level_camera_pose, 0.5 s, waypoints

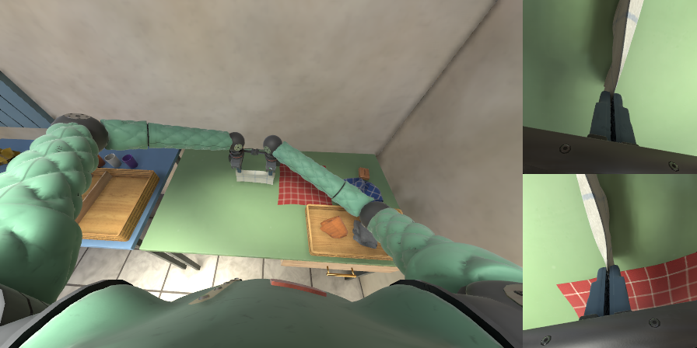R 52 757 588, 0 100 0, 11 0 99, 2. L -120 757 607, 0 100 0, -12 0 -99, 2. Base. Head 0 52. Camera 1668, 0 79 61, 100 0 0
R513689397500600500511500599002 L470689402500600500488500401002 B500500500 E500500

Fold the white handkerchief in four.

R512688388500600500511500599006 L469688393500600500488500401002
